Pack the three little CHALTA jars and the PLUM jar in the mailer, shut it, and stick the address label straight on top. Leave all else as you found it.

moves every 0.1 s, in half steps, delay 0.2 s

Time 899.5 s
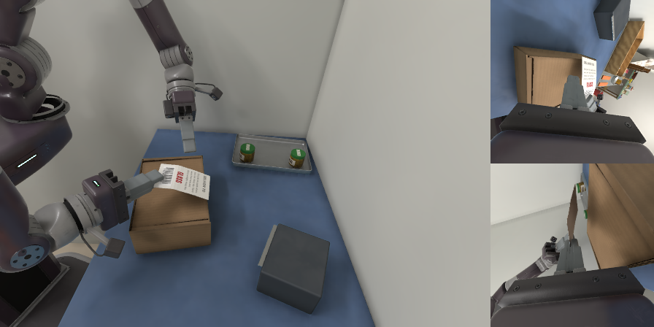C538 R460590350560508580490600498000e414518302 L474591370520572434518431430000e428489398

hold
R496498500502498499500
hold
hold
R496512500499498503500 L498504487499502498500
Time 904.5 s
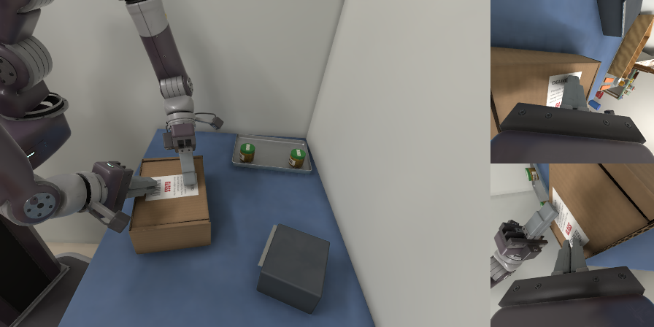C538 R455602354546553571473585455005e409505307 L476603355520571433516430431000e438498392

R493486499 L497488499
R493470499 L497470499
R496450495 L497452504
R495444489500500500540 L494442512500500500540
R493444470500500500540 L490444531500500500540
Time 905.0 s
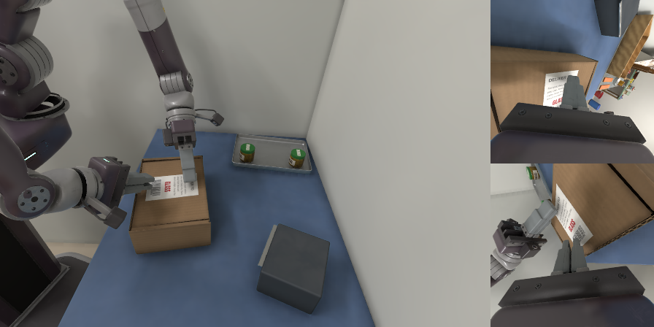C538 R454596354545553571472585455006e405501306 L476598355520572433517430430000e434494391

R492450451500498500540 L486450551500500500540
R491456440503498501519 L483456563500500500530
R492460437 L482460564
R491470449500500500500 L485470552
R494478465 L490480536
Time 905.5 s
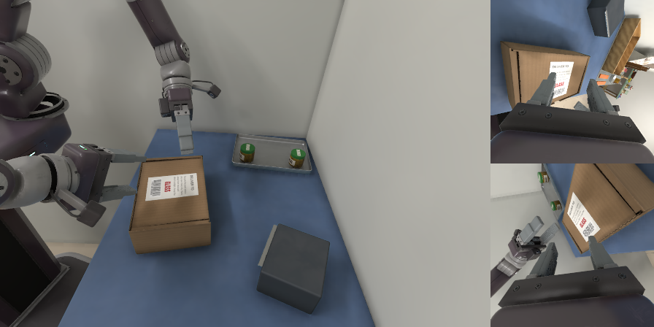C538 R453584341545553572472585455060e398491297 L472585368521571433517430431060e424485397

R496490482 L495490518
hold
hold
L497500499
hold
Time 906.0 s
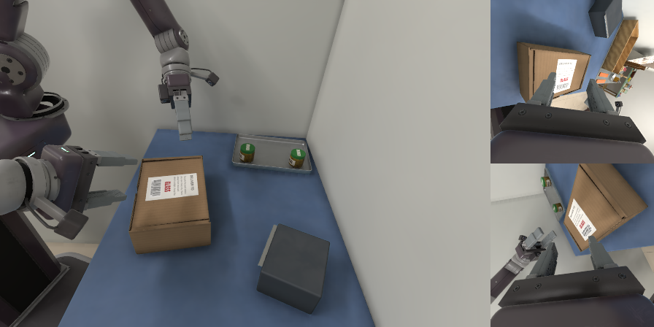C538 R453581336545553572472585455060e396488294 L472583373520571433517430431060e422484399

hold
hold
hold
hold
hold
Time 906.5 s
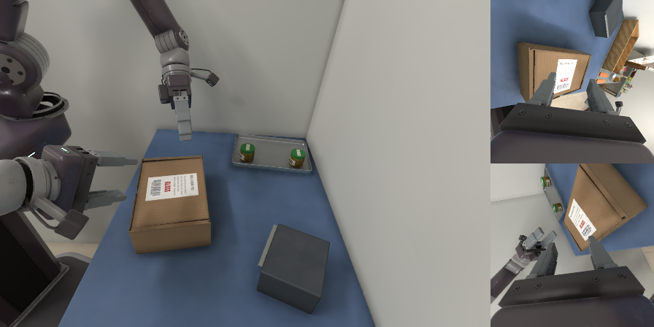C538 R453581337545553572472585455060e396489294 L471583373520571433517430430060e422484399

hold
hold
hold
hold
hold
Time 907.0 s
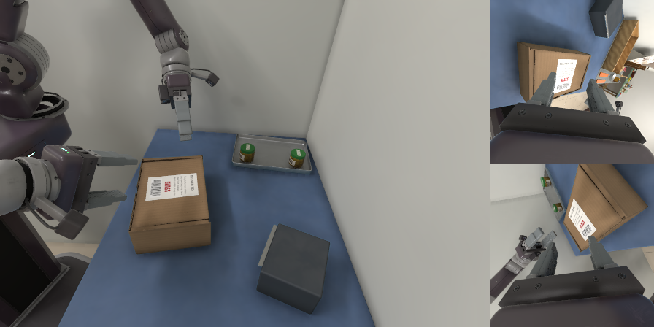C538 R453581337545553572472585455060e396489294 L471583373520571433517430430060e422484399

done
